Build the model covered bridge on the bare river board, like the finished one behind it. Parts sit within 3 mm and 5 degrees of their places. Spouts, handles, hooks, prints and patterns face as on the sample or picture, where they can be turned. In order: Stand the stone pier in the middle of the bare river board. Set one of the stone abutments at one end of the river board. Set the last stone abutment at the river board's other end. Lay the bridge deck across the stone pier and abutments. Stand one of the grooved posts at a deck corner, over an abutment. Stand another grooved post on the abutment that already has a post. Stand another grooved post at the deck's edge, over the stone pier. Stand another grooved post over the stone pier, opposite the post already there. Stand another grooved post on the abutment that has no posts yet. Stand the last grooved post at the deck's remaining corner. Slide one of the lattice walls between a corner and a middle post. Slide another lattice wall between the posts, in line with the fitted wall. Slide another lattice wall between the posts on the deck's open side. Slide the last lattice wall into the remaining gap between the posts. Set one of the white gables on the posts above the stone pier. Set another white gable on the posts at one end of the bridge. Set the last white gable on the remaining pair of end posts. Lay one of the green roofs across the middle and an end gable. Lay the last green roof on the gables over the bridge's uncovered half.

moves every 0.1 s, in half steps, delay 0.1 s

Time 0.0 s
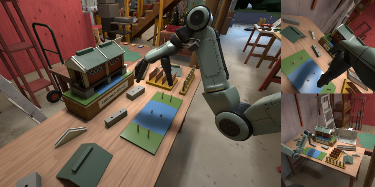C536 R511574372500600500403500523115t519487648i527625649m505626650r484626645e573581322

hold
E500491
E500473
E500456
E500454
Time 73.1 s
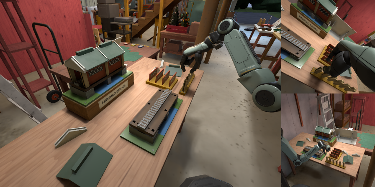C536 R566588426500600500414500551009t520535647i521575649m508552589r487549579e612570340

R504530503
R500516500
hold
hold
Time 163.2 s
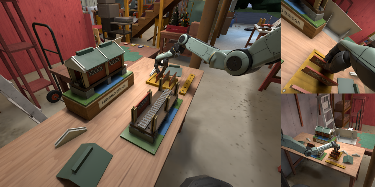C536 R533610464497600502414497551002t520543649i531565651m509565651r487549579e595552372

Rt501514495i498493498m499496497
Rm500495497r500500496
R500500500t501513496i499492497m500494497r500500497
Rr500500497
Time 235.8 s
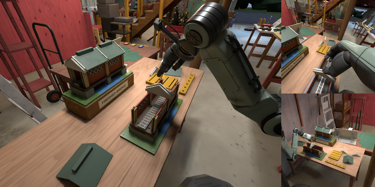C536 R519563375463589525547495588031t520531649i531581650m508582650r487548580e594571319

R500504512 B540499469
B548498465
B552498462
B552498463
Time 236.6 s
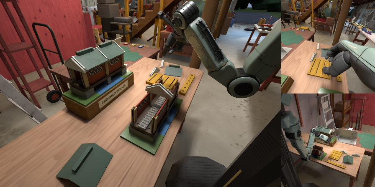C536 R535563436468590531563496577031t520531649i531581650m508582650r487548580e597571363

R499498493 B510500492
hold
hold
hold
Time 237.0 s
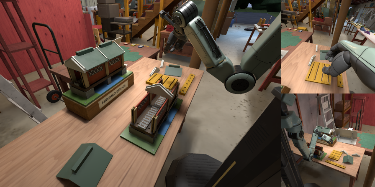C536 R537563441469589532565495576031t520531649i531581650m508582650r487548580e598570370

hold
hold
hold
hold
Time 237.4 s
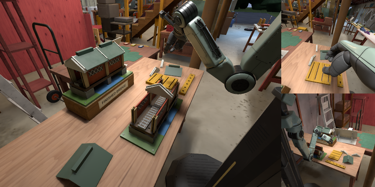C536 R537563441469589532565495576031t520531649i531581650m508582650r487548580e598571370

hold
hold
R502504514502494496500
R503508527502486493500
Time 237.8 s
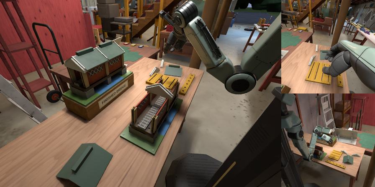C536 R537563441469589532565495576031t520531649i531581650m508582650r487548580e598571370

R505512539502480487500
R506514548504474483500
R505518557505470482500
R508518560505468482500
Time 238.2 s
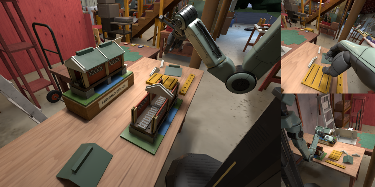C536 R538566451474592529549487586031t520531649i531581650m508582650r487548580e600571371

R508518560507468483500
R507518558507468483500
R507518558507468481500
R507520558507468481500
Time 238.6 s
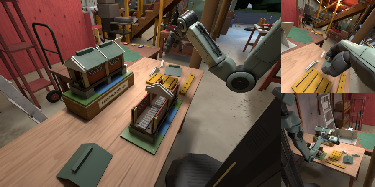C536 R540571464480594526524479595031t520531649i531581650m508582650r487548580e604571373

R505520560505468482500
R505518560505468482500
R507518558508468482500
R507518558508468482500
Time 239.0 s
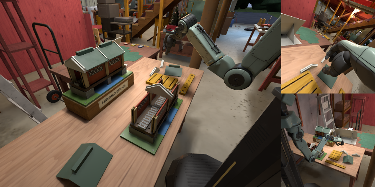C536 R541575477488596526496474596031t520531649i531581650m508582650r487548580e604571377

R507518558505468482500
R507518558505468482500
R508518560507468483500
R507520558505468482500
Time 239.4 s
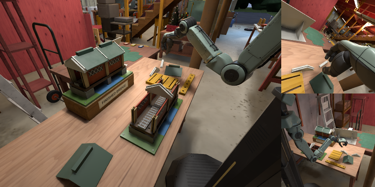C536 R543580490496596527469473591031t520531649i531581650m508582650r487548580e604569383

R505518560507468481500
R507518558507468481500
R507520558505468482500
R507520558505468482500
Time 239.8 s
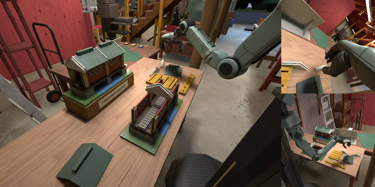C536 R545584503503595531444476579031t520531649i531581650m508582650r487548580e603567392

R507518558505468482500
R505518557505468482500
R505518557505468482500
R508520557505468482500
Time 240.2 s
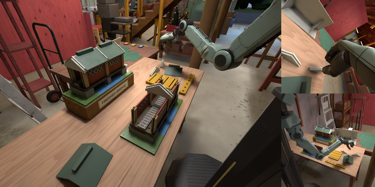C536 R546588517509593535423484562031t520531649i531581650m508582650r487548580e601562404

R508520557505468482500
R507518556505470482500
R505514544505470482500
R504516531505470485500
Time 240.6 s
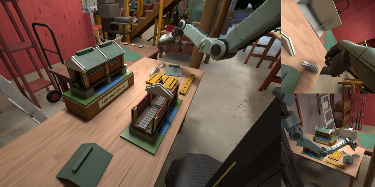C536 R548593529513590541409494541031t520531649i531581650m508582650r487548580e600554416

R504532529503480489500
R504548531503490495500
R503550521501496499500
R502542509
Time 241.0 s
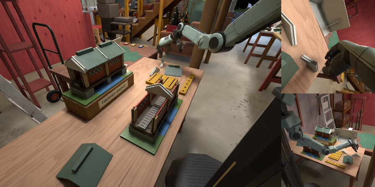C536 R549601536514588545404500528031t520531649i531581650m508582650r487548580e599547424

R500522500
hold
hold
hold
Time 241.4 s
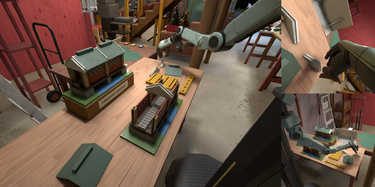C536 R549605537513588545404500528031t520531649i531581650m508582650r487548580e599547425

R500516500
R500532500
R500540500
R500542500499500501500t500503500i500499500m500498500
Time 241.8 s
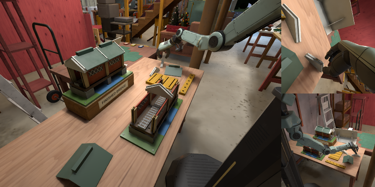C536 R549610537513588545404500528031t520531649i531581650m508582650r487548580e599546426

R501544499t500506500i500496500m500495500
R500538500m500495500
R500528500t500505500i500496500m500494500
R499516499t500505500i500496500m500494500
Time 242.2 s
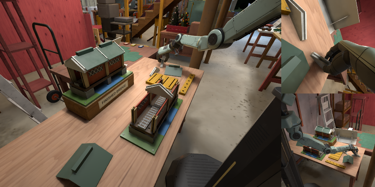C536 R549619537513589545404500528022t520536649i531578650m508577650r487548580e598544428

R500508497t500505500i500496500m500494500
R500502500t499505500i500496500m500494500
Rt500500499i500495500m500500499
Ri500495500
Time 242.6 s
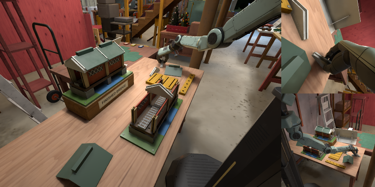C536 R549620537513588545404500528015t520539650i531574650m508573651r487548580e598543429

Rt500507498i500499499m500496498
Rt501513497i499499498m500493498r500500497
Rt501516496i499497498m500492498r500500496
Ri499495499
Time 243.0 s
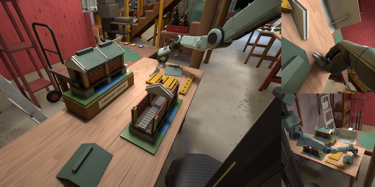C536 R549620537513589545404500528014t520540649i531573649m508572650r487548578e598543429

Rt501513497r500500496
R500490500e500492497
R500474500r500500497e500476497
R500458500r500501497e500464497
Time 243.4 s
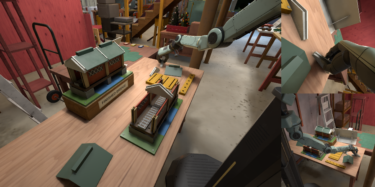C536 R549619537513589545404500528013t520541649i531573650m508572651r487548574e598543428

R501454499e500462497
R501460499r500501497e500462500
R500474500e499462501
Rm499492496r500501497
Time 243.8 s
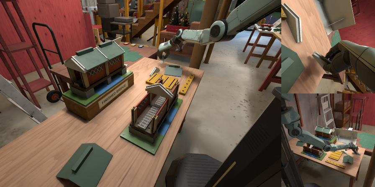C536 R549610536513589545404500528013t520541649i531573650m508572651r487549570e598535428

hold
hold
Rm500492497r500502499
hold
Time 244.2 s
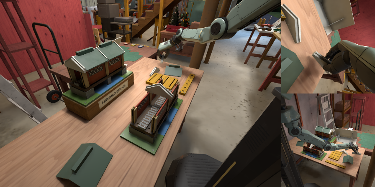C536 R549609537513589545404500528013t520540649i531573650m508572650r487550568e598532428

R500498494500498500500
R498492477500494500500
R497486457500488500500
R495482440500484500500
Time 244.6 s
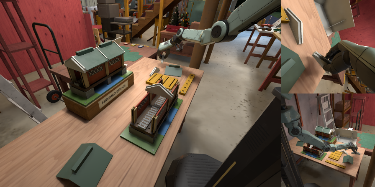C536 R548608533511589545403500525013t520540649i531573650m508572650r487552567e599535426

R497480430500482500500
R495476422500478500500
R494474412500474500500
R493472405500472500500
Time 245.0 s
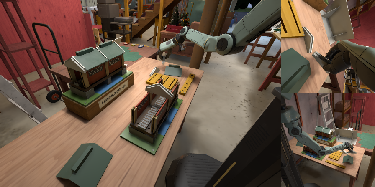C536 R547603517504588547400500509013t520540649i531573650m508572650r487552567e603546412

R493472402500472500500
R492470400497472500500
R490470399497470500500
R492472400497470500500
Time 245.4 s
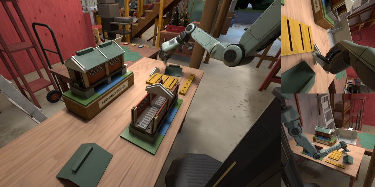C536 R545597497495588547400500490013t520540649i531573650m508572650r487552567e607554398

R492472400497472500500
R492470400500472500500
R492470400500470500500
R492472400497470500500
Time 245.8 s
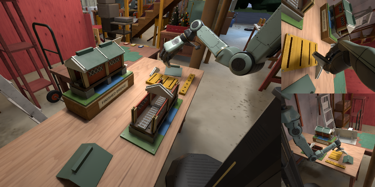C536 R543590472484588545406500466013t520540649i531573650m508572650r487552567e611559385

R492472400497470500500
R492470400497470500500
R492470400497472500500
R492470400497470500500
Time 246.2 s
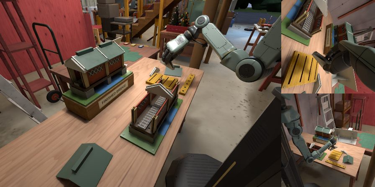C536 R541583449475588540416500446013t520540649i531573650m508572650r487552567e613561376

R490472402497470500500
R490470402497470500500
R492470400499470501500
R490472402499470501500
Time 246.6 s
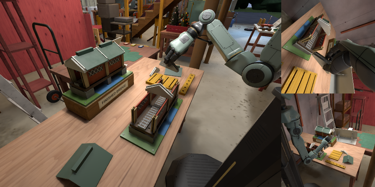C536 R539576427467588533430501429013t520540649i531573650m508572650r487552567e616562368

R491472403497470500500
R492484416497474500500
R492506434497480500500
R494524457497488500500t500512496m499491496
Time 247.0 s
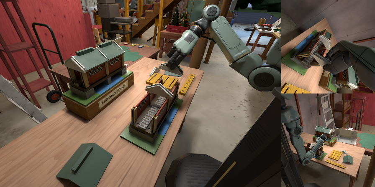C536 R537572407461588526446501416013t520540649i531573650m508572650r487552567e618562363

R497534481
R499528496500498500500
hold
hold
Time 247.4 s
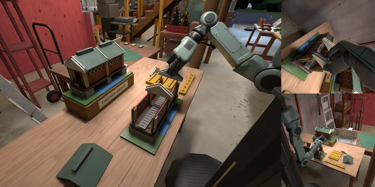C536 R537578403460589524449501414013t520540649i531573650m508572650r487552567e621562359

hold
hold
R500500500
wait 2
R500502500500498500500
R500502500500496500500
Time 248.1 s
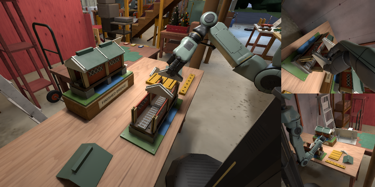C536 R537578403460589524449500414013t520540649i531573650m508572650r487552567e621562359

R500502503500494497500
R500504503500494497500
R499508501
R500508500499498499500
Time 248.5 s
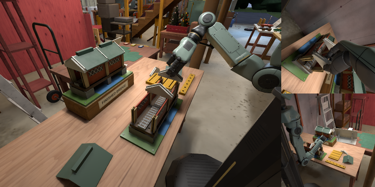C536 R536579403460589522453501412013t520540649i531573650m508572650r487552567e620562360

R501510499
R501514501501498499500
R501516501
R500514500t499512497
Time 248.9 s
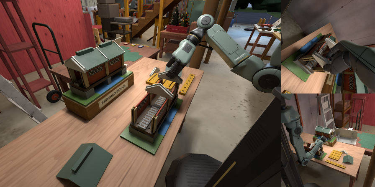C536 R537582403461589522454502411013t520540649i531573650m508571650r487552567e620562360

R499510499
hold
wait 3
R500502500t500506498i500498499m500496498
R500500500t500499500i500499500m500499500
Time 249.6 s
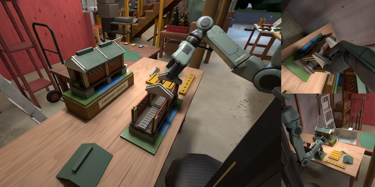C536 R537583403461589522454502411014t519539649i531573650m508571650r487552567e621562360

Ri500501500m500501500
hold
Rt500499500i500502500m500501500
R500496500m500501500
R500478500t500495500i500505500m500505500r500500501
R500458500t500499500i500501500m500502500r500498503
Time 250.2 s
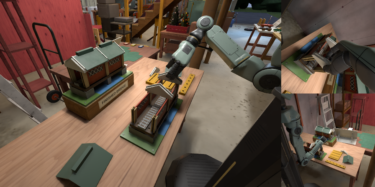C536 R537582403461589522454502411018t519537649i531575650m508573650r487552567e621562360

R500434503t500497500i500504500m500504500r500498505
R498418507499502501500t500496500i500506500m500506500r500499506
R494436524496510498500t500495499i500505500r500499507
R488468543496520496500t500497499i500502500r500499506
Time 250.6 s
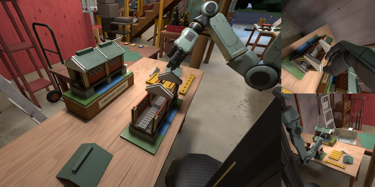C536 R536567404461589522453501412028t519532649i531581650m508580650r487550573e616562365

R482496561493528495500r500498505
R480514571492534494500r500499503
R480520574493536495500
R480522574493534495500
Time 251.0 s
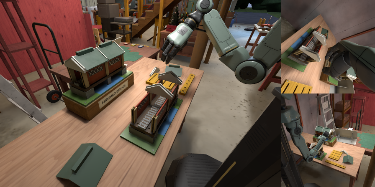C536 R533567418470592525434499425032t519531648i531581650m508582650r487548579e610561373

R480522577495534494500
R480524577495536494500
R480524577493536495500
R482522575493534495500
